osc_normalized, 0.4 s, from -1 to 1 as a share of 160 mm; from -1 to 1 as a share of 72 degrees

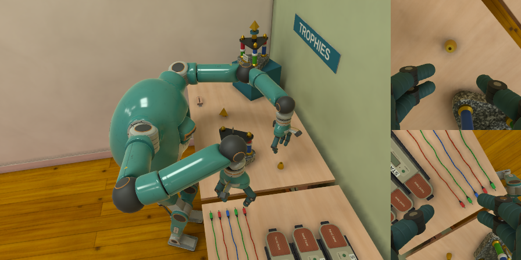R 430 -385 305, 1 1 -100, -97 22 -1, 50, tips 0 -34 146, 12 33 147, -12 33 147. L 569 24 149, 0 0 -100, -49 -87 0, 48, tips 0 33 145, 12 -32 146, -12 -32 146. Base. Camera 509 -874 1056, -26 70 -66, 96 24 -11

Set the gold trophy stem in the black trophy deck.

[0.000, 0.000, 0.000, 0.000, 0.000, 0.000, 0.21, 0.000, 0.000, 0.000, 0.000, 0.000, 0.000, 0.000, 0.000, 0.000, 0.109, 0.019, -0.467, 0.001, -0.004, 0.060, 0.24, 0.000, 0.000, 0.000, 0.000, 0.000, 0.000, 0.000, 0.000, 0.000, 0.000, 0.000, 0.000]
